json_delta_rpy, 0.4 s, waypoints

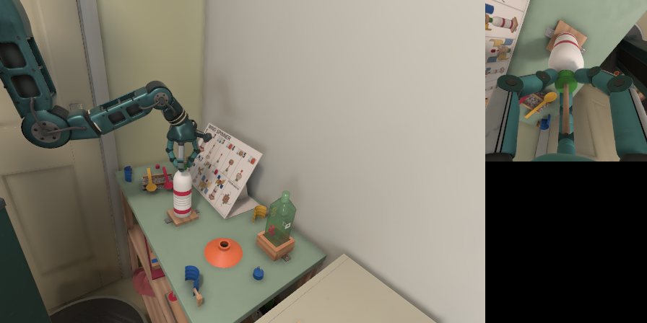R 332 -263 218, 0 0 -100, -80 60 0, 25, tips 0 -21 152, 18 11 152, -17 10 152. Base. Camera -305 -602 587, 88 19 -43, 26 -96 11

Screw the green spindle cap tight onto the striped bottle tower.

{"arm": {"position": {"x": -0.1, "y": 0.0, "z": 0.2}, "rotation": {"roll": -0.1, "pitch": 0.0, "yaw": 10.3}, "grip": 0.21, "thumb": {"thumb_x": 0.0, "thumb_y": -4.0, "thumb_z": -0.2}, "index": {"index_x": 2.7, "index_y": 1.7, "index_z": 0.1}, "middle": {"middle_x": -2.7, "middle_y": 1.7, "middle_z": 0.0}}}
